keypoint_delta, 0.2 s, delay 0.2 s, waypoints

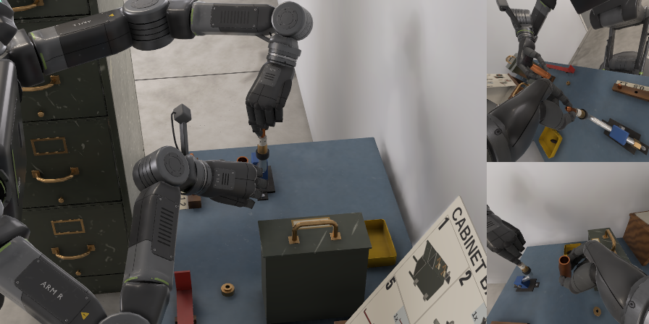R -31 955 1127, 12 70 71, 98 0 -17, 20, tips 16 29 124, 21 64 126, 4 64 125, -12 59 122, -28 61 110. L 8 973 1300, 0 100 -1, 48 1 88, 1, tips 15 -34 124, 16 -56 125, 7 -45 63, -10 -43 56, -22 -41 51. Base. Camera 1185, -2 63 77, 100 3 0

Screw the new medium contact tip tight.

R500499500515501498484501504t501515496i499489497m501495498r500500500l500501500 L498500500499499500505500507t500499500i500500500m500500500r500500500l501501500 B500500500
